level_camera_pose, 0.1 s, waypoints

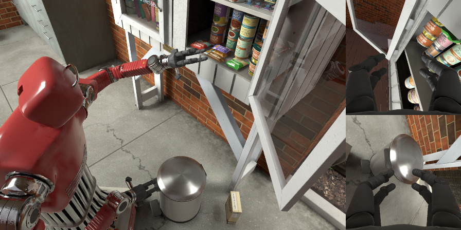R -101 1051 522, 52 65 56, 69 -70 16, 38, tips 18 -27 147, 18 27 146, -18 27 146, -18 -27 146. L 115 483 848, 82 -44 -37, 54 39 74, 78, tips 18 47 147, 18 -47 147, -18 -47 147, -18 47 147. Camera 1522, 0 71 71, 100 -1 0
R475763380552565556569430516038t500500500i500500500m500500500r500500500 L529621462582456463554539574078t500500500i500500500m500500500r500500500

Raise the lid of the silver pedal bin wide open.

R469775389560562551559423524038 L533616461585450481553576537079
